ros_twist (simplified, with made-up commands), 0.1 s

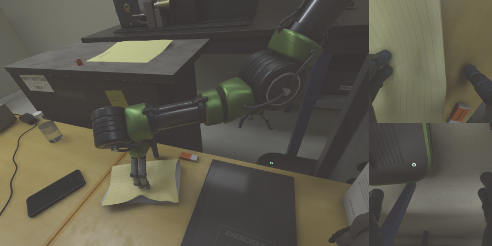R 275 -69 587, -11 -8 -99, 99 -5 -10, 126, tips 0 -75 146, 12 74 147, -12 74 147. L 545 453 779, 1 -2 -100, 19 -98 2, 98, tips 0 55 146, 12 -60 147, -12 -60 147. Camera 252 729 1219, 38 -70 -60, -91 -38 -13

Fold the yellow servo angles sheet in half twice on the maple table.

right_twist: {linear: {x: 0.000, y: 0.000, z: 0.000}, angular: {x: 0.00, y: 0.00, z: 0.00}}
right_gripper: {position: 0.126}
right_thumb: {thumb_x: 0.000, thumb_y: 0.000, thumb_z: 0.000}
right_index: {index_x: 0.000, index_y: 0.000, index_z: 0.000}
right_middle: {middle_x: 0.000, middle_y: 0.000, middle_z: 0.000}
left_twist: {linear: {x: 0.000, y: 0.000, z: 0.000}, angular: {x: 0.00, y: 0.00, z: 0.00}}
left_gripper: {position: 0.093}
left_thumb: {thumb_x: 0.000, thumb_y: 0.000, thumb_z: 0.000}
left_index: {index_x: 0.000, index_y: 0.012, index_z: -0.007}
left_middle: {middle_x: 0.000, middle_y: 0.019, middle_z: -0.007}
